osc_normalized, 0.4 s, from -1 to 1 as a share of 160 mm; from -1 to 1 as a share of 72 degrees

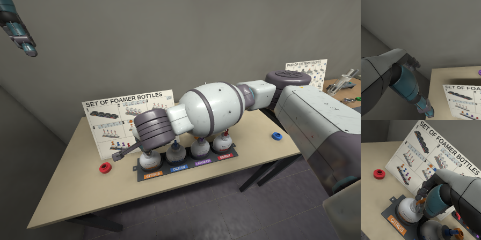R 523 47 142, 0 1 -100, 95 30 0, 8, tips 21 43 153, 34 72 155, 9 72 155. L 700 300 502, -2 0 -100, -85 -52 1, 119, tips 21 14 152, 30 -130 154, 6 -130 154. Base. Head -14 44. Camera 214 -20 582, 70 -18 -69, -25 -97 0

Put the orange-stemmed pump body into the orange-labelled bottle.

[0.000, 0.000, -0.005, 0.000, 0.000, 0.000, 0.84, 0.000, -0.046, 0.011, 0.004, 0.028, 0.008, 0.001, 0.030, 0.011, 0.000, 0.000, 0.000, 0.000, 0.000, 0.000, -1.00, 0.000, 0.000, 0.000, 0.000, 0.000, 0.000, 0.000, 0.000, 0.000, 0.000, 0.000, 0.000, 0.000, 0.000]
